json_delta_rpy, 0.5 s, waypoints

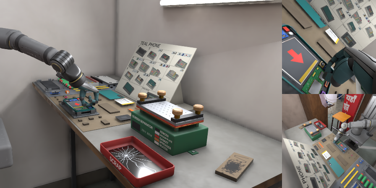R 470 -26 22, 0 0 -100, 100 0 0, 0, tips 14 33 89, 16 42 90, 6 37 55. Base. Camera 98 -946 353, 53 80 -26, 84 -54 4

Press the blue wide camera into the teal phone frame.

{"arm": {"position": {"x": -1.1, "y": 0.6, "z": -13.2}, "rotation": {"roll": 0.0, "pitch": 0.2, "yaw": 0.1}, "thumb": {"thumb_x": 2.1, "thumb_y": 14.4, "thumb_z": -7.2}, "index": {"index_x": 2.5, "index_y": -12.0, "index_z": -7.1}, "middle": {"middle_x": 0.0, "middle_y": 0.8, "middle_z": -1.6}}, "base": {"forward": 0.0, "left": -0.2, "turn_left": 0.0}}
